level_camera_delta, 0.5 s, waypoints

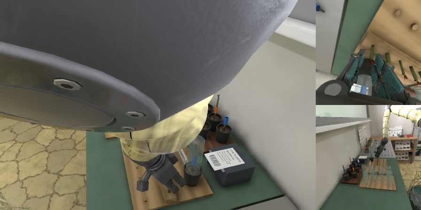R 57 570 437, 41 88 23, -50 0 87, 27. Base. Camera 644, 1 55 83, 100 -1 0

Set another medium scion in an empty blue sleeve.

R500500500500500500490 B500500500
